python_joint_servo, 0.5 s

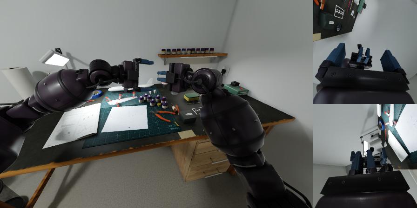R joints 101 9 -25 94 -126 53 91, 730 251 262, 21 97 -13, -24 -8 -97, 13. L joints 37 77 27 131 -115 37 124, 708 306 259, 83 -52 -19, 28 10 96, 94. Torso joints 33. Camera 366 48 387, 72 46 -52, 54 -84 0
right.servo_j([1.755, 0.161, -0.436, 1.644, -2.194, 0.931, 1.591])
right.gripper.move(0.013)
left.servo_j([0.642, 1.350, 0.475, 2.286, -2.002, 0.643, 2.158])
left.gripper.move(0.094)
torso.move(0.033)

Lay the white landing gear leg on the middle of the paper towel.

right.servo_j([1.757, 0.161, -0.436, 1.645, -2.195, 0.932, 1.592])
right.gripper.move(0.010)
left.servo_j([0.724, 1.357, 0.385, 2.260, -2.079, 0.653, 2.222])
left.gripper.move(0.047)
